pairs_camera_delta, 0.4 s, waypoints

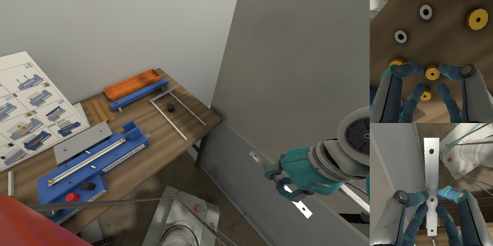R 233 138 304, 1 57 82, -96 -21 16, 20, tips 0 -14 122, 19 0 123, 0 19 123, -16 0 123. L -503 288 307, 0 59 81, -71 57 -42, 34, tips 0 24 123, 23 0 123, 0 -23 123, -23 0 123. Base. Head 20 55. Camera 454, 0 -57 -82

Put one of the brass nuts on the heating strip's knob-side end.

R: position x=+0 y=+0 z=+0 rotation rx=+0.1 ry=+0.0 rz=+0.0 grip=-15 thumb thumb_x=+0 thumb_y=+8 thumb_z=-4 index index_x=-13 index_y=+0 index_z=-6 middle middle_x=+0 middle_y=-13 middle_z=-6 ring ring_x=+13 ring_y=+0 ring_z=-6 | L: position x=-2 y=+11 z=+20 rotation rx=+0.0 ry=-0.2 rz=-0.3 grip=+1 thumb thumb_x=+0 thumb_y=+0 thumb_z=+0 index index_x=+1 index_y=+0 index_z=+0 middle middle_x=+0 middle_y=-1 middle_z=+0 ring ring_x=+0 ring_y=+0 ring_z=+0 | base forward=+0 left=+0 turn_left=+0.0 | head pan=-0.4 tilt=+0.0
